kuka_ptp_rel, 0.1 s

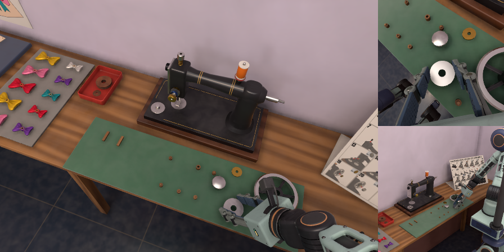R joints 76 45 47 135 5 14 -97, 391 -67 36, 30 43 -85, 81 -59 -1, 53. Torso joints 379. Base. Camera 143 31 750, 53 12 -84, 30 -95 6

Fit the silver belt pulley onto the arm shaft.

PTP_REL {A1 0.45, A2 -0.85, A3 0.74, A4 -0.12, A5 0.30, A6 0.94, A7 0.31}
GRIP(43.0)
